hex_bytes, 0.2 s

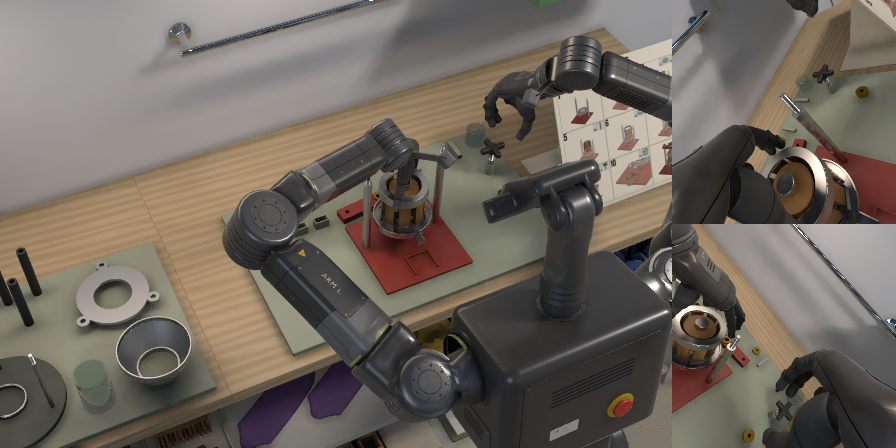R 310 1169 1301, 0 100 0, -71 0 70, 43, tips 15 18 124, 24 76 125, 6 76 125, -10 40 66, -21 39 60. L 119 1273 1255, 0 100 2, -26 2 -97, 96, tips 15 12 123, 24 -105 124, 6 -106 126, -10 -40 66, -22 -39 60. Base. Camera 1434, -1 74 67, 100 1 0

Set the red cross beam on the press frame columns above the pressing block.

85996F8E37FD8027128D38008008008008008008008008008008008008008008008018027F3800800800000800800800800800800800800800800800800800800800800800800
